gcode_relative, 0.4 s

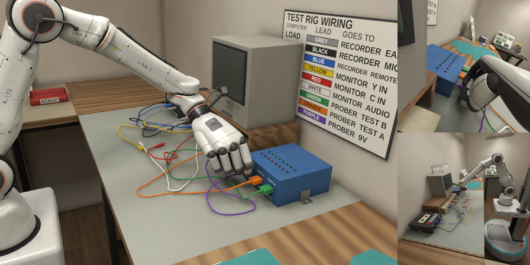R 663 -117 34, 29 -20 -93, -2 -98 21, 0, tips 24 53 155, 26 78 157, 9 64 89, -14 62 79, -31 59 72. Base. Camera 213 -801 519, 39 83 -40, 91 -42 0

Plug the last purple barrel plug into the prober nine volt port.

G91 G1 X2.5 Y-1.0 Z-0.2
M100 (thumb) 2.1 7.8 -4.8
M100 (index) 2.1 -6.9 -4.8
